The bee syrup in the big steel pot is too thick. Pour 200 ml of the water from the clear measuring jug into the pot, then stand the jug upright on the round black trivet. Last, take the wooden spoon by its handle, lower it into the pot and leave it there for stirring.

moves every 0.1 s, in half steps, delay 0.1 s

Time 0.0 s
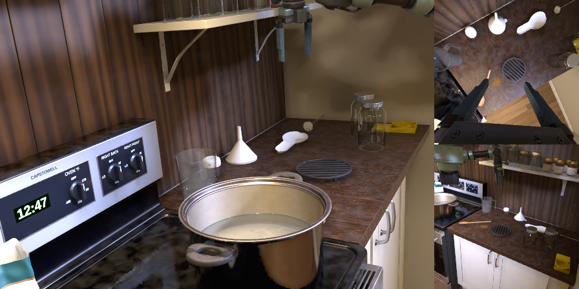C517 R554544602500599515590493542080e565497519

hold
R499504498501498502500
R496512495502494503500
R488526489503488508500
R481542482506482511500
R477556477508476517500
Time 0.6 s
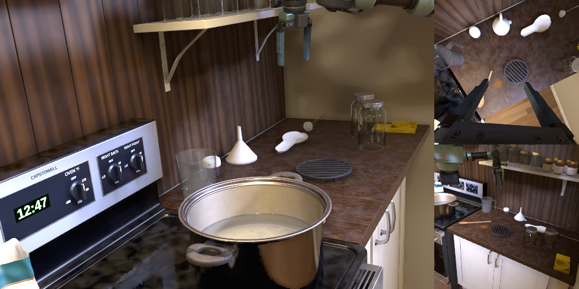C517 R551552599492598518585498552080e566499515

R472564474511472520500
R468568472511470520500
R466568473511470520494
R457566481511470520500
R443566489511470520486
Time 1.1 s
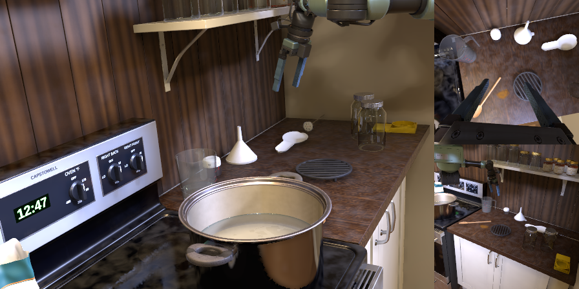C517 R540570592468592522567506574067e568507504

R428566496511470520500
R416566503511470520491
R409564508511470520500
R408564509511470520491
R408564509509470521500
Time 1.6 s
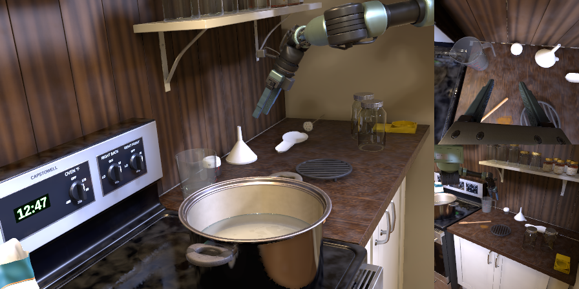C517 R519587593448584518544508589047e567520509

R408562509509470521492
R405562509511472520500
R407564508511472520496
R414560507508474517500
R424556507506480513500
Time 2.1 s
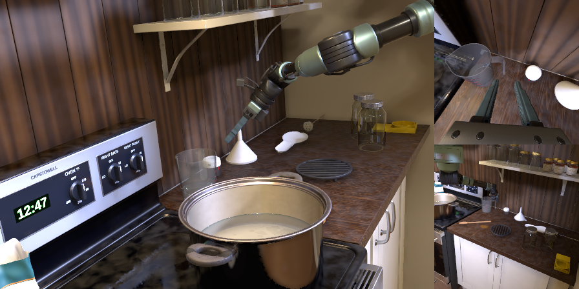C517 R495604595431572509518505598035e567535524

R440546504505488509500
R458534502502494506500
R474520500
R488508502501498502500
hold
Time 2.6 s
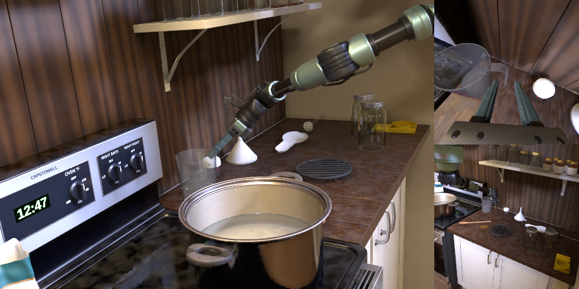C517 R484612596427568506512504599035e569540534

hold
hold
R494504499
R487510500
R477520500
R470528501
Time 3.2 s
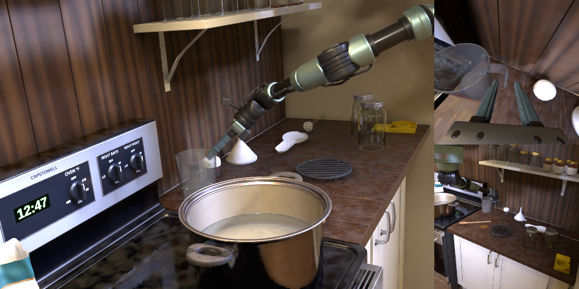C517 R482614596427568506512504599035e570541537

R467530500500502500500
R468528502
R474522503
R483514501
R492508499
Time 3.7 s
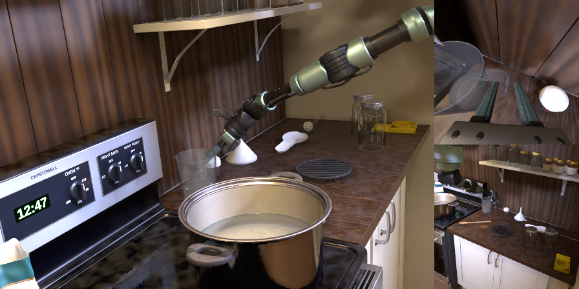C517 R475621596427568507513504599035e576544553

hold
R499500498
R500498500500500500465
hold
hold
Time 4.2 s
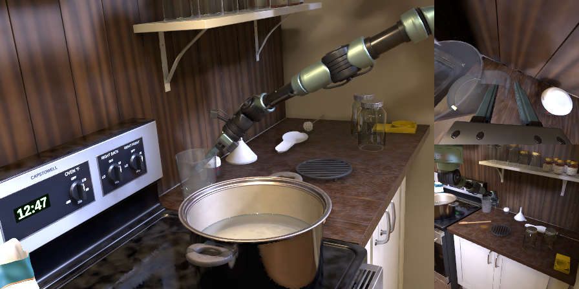C517 R474621596427568507513504599013e576544554

hold
hold
R499496498
R499488498
R499470498
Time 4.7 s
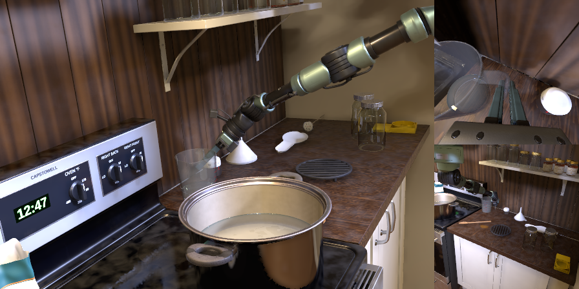C517 R474621596427568507512503599010e575544552

R499454498
R502446499
R503454500
R500472500
hold
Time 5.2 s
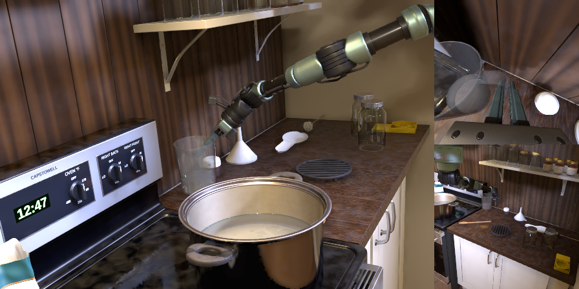C517 R474610596427568507512503599010e570539542

hold
hold
R506488495
R515476490
R528458480498502501500
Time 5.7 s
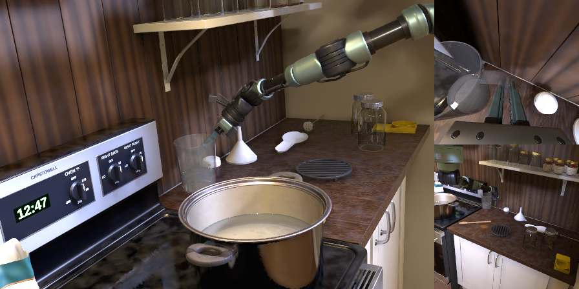C517 R476607595427568507512503599010e569538538

R539444472502504499500e485470410
R547428463504506499500e489462396
R555420459504506499500e498460394
R559416458503506498500e506460401
R559416458503506498500e512458409
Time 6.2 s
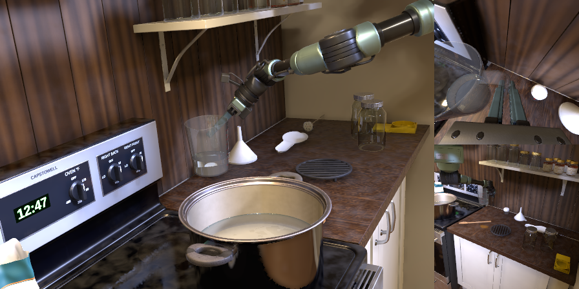C517 R490587585429569514517497598010e568529512

R559416458504506499500e517456415
R557414460504506499500e522456421
R557414460504508499500e527456425
R557416460504508499500e531454430
R558424454506508498500e542458424
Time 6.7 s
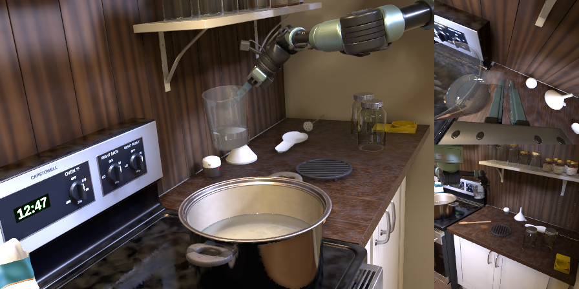C517 R506565573431569523523491597010e574517490

R555434447510508497500e555470418
R550448435516510495500e576486406
R550462425521512494500e597494403
R547476414524512491500e613504408
R546484410525512490500e625508419
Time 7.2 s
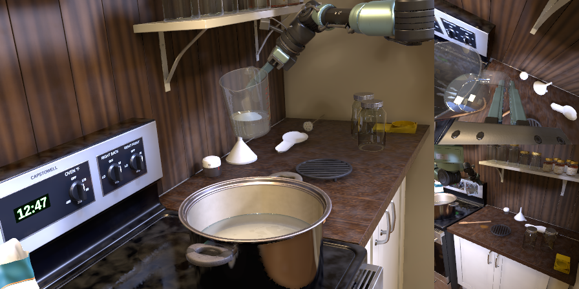C517 R519555556438567540530473591010e597515466

R544486407527514492500e627510438
R542486405527514492500
R538488403525512490500
R537490402524512489500e588560489
R537490405524514489500e567568501
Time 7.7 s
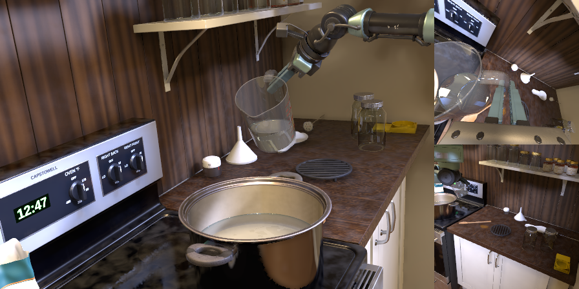C517 R530553530451559564536447577010e629524455

R536490407526514487500e548554506
R530490415526512487500
R523490426526510487500
R512492444526506487500
R501492463524504486500
